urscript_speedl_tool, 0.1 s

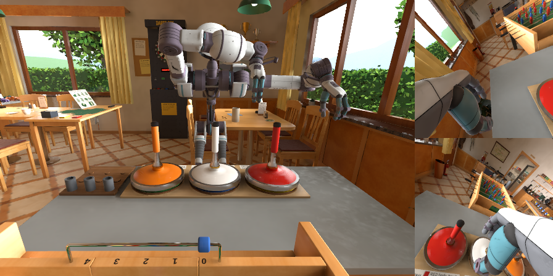R 250 94 999, 0 100 -1, -25 -1 -97, 69, tips 21 13 153, 30 103 155, 6 103 155. L 606 171 964, 1 100 0, -35 0 94, 50, tips 22 -23 153, 30 -93 155, 6 -94 154. Base. Camera 505, 0 29 96, 100 -1 0

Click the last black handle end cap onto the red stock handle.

speedl(in_tool([-0.022, -0.019, -0.009, 0.00, 0.00, 0.00]), a=5) # right
rq_move(106) # right
set_thumb([0.000, 0.000, 0.000]) # right
set_index([0.000, 0.000, 0.000]) # right
set_middle([0.000, 0.000, 0.000]) # right
speedl(in_tool([0.000, 0.000, 0.000, 0.00, 0.00, 0.00]), a=5) # left
rq_move(147) # left
set_thumb([0.000, 0.000, 0.000]) # left
set_index([0.000, 0.000, 0.000]) # left
set_middle([0.000, 0.000, 0.000]) # left
set_base([0.000, 0.000, 0.00])
